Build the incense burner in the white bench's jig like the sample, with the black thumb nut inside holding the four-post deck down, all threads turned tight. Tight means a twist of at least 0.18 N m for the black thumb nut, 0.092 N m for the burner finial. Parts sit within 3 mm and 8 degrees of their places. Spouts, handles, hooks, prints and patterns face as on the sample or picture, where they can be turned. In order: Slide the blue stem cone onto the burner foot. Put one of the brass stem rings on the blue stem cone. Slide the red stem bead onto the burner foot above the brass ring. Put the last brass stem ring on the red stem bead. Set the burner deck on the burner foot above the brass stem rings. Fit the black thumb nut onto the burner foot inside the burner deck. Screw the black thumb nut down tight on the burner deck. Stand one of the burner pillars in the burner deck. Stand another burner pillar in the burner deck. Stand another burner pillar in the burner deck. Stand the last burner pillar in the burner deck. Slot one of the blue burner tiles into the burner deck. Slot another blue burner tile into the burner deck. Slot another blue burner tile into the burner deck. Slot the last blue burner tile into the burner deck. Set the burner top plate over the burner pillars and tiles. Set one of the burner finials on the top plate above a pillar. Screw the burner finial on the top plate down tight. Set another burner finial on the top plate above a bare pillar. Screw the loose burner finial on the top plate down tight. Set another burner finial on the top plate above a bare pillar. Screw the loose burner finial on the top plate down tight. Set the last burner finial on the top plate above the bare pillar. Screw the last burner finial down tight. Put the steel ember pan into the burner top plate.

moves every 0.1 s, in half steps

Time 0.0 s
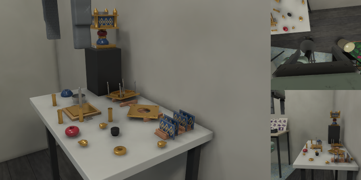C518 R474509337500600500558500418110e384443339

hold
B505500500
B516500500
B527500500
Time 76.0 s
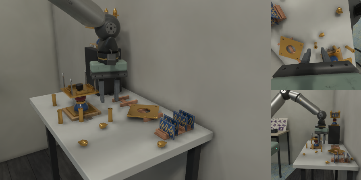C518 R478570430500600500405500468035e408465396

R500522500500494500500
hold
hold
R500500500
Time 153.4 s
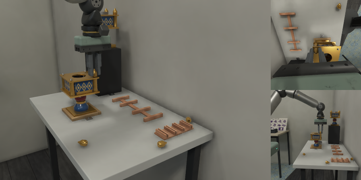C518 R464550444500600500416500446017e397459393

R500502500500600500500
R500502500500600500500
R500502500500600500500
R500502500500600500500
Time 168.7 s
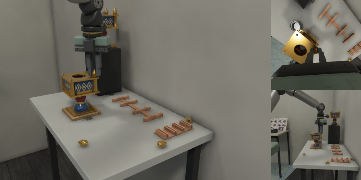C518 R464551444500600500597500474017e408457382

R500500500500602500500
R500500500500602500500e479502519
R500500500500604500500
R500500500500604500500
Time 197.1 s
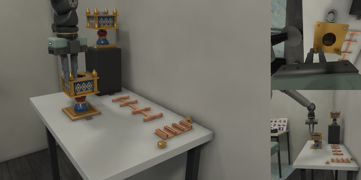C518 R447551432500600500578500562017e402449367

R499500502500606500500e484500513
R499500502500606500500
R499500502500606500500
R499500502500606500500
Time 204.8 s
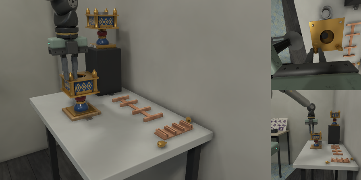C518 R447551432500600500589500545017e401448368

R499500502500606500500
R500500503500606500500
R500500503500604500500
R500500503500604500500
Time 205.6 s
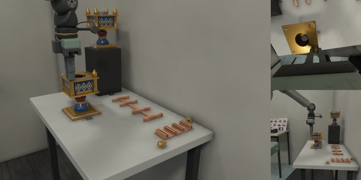C518 R447551432500600500543500410017e397448371

R502500501500606500500
R502500501500606500500
R502500501500604500500
R502500501500604500500
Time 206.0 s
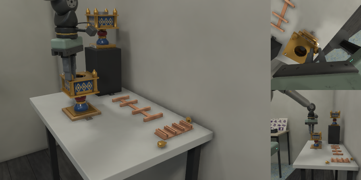C518 R447551432500600500465500406017e395449372

R502500501500606500500
R502500501500606500500e484502513
R500500500500606500500
R500500500500606500500
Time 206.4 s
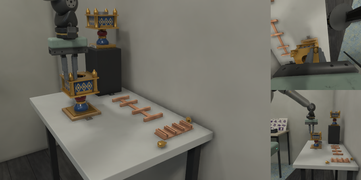C518 R447551433500600500408500460017e392449375

R500500500500606500500
R500500500500604500500
R500500500500602500500
R500500500500570500500
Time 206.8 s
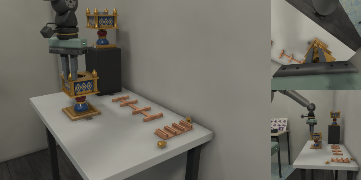C518 R447551433500600500407500537017e390449377

R500500500500528500500
hold
hold
R500500500500500500510
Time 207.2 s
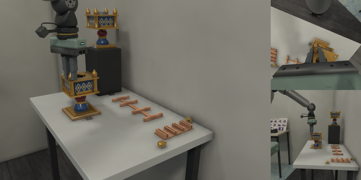C518 R447551433500600500412500548017e389449377

R500500500500500500509
hold
hold
R500500500500482500500
R500500500500442500500
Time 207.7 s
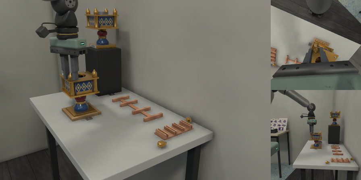C518 R447551433500600500410500543026e390449377

R500500500500410500500
R500500500500396500500
R500500500500394500500
R500500500500394500500
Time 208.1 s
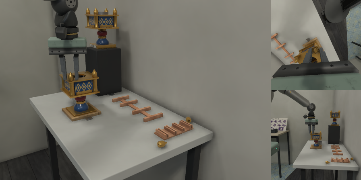C518 R447551433500600500404500472026e392449375

R500500500500394500500
R500500500500396500500
R500500500500396500500
R500500500500394500500
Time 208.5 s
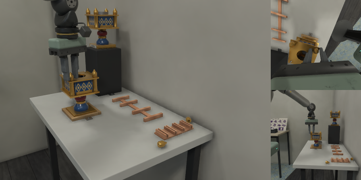C518 R447551433500600500453500411026e394449373

R500500500500394500500
R500500500500396500500
R500500500500396500500
R500500500500394500500
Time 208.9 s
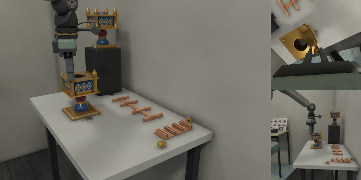C518 R447551433500600500531500405026e397449371

R500500500500394500500
R500500500500394500500
R500500500500394500500
R500500500500396500500
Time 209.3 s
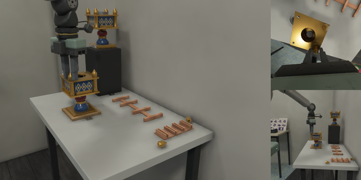C518 R447551433500600500590500456026e399449370

R500500500500396500500
R500500500500394500500
R500500500500394500500
R500500500500396500500
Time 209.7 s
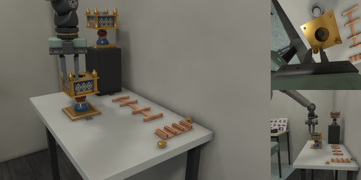C518 R447551433500600500594500534026e401449368

R500500500500394500500
R498500499500394500500
R498500499500394500500
R500500500500396500500
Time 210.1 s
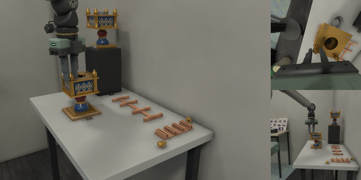C518 R447551432500600500541500591026e403449366

R502500501500396500500
R500500500500394500500e504500495
R500500500500394500500
R500500500500394500500
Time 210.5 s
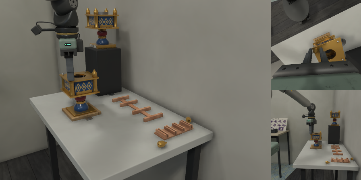C518 R447551433500600500463500593026e405449365

R501500498502412501500
R500500500502452501500
hold
hold
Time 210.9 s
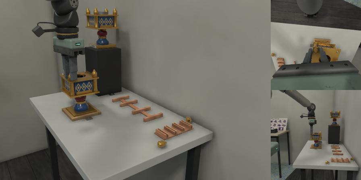C518 R447551433500600500429500570026e407449364

hold
R500500500500500500475
hold
hold
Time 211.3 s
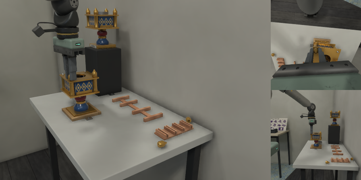C518 R447551432500600500429500570016e407449364

hold
R500500500500518500500
R500500500500558500500
R500500500500590500500
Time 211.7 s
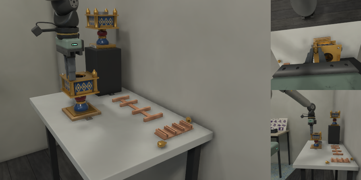C518 R447551432500600500452500588016e406449364

R500500500500604500500
R499500502500606500500
R499500502500606500500
R499500502500604500500
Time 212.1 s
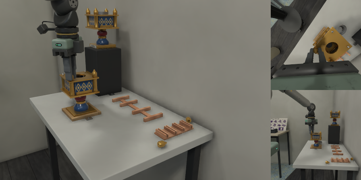C518 R447551432500600500530500596016e403449366

R499500502500604500500
R499500502500606500500
R499500502500606500500
R499500502500606500500
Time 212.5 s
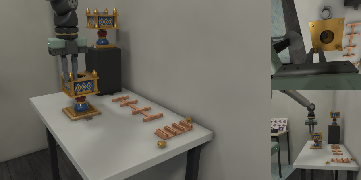C518 R447551432500600500589500545016e401449367

R499500502500606500500
R499500502500604500500
R500500503502604501500
R500500503502606501500
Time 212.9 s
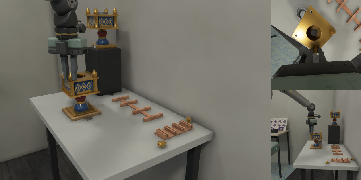C518 R447551432500600500595500468016e399448369

R500500503500606500500
R500500503500606500500
R500500503502606501500
R502500501502606501500
